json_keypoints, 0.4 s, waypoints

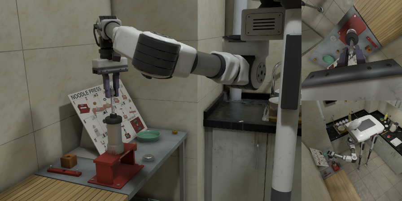R 660 87 300, 1 0 -100, 49 87 0, 21. Base. Camera 126 920 501, 41 -88 -23, -91 -42 -4
{"arm": {"points": [659.2, 87.3, 420.4, 650.1, 69.3, 300.3, 670.4, 104.9, 300.4]}, "base": [0.0, 0.0, 0.000]}

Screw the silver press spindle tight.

{"arm": {"points": [658.4, 88.0, 420.6, 645.7, 63.3, 300.5, 673.1, 112.1, 300.6]}}
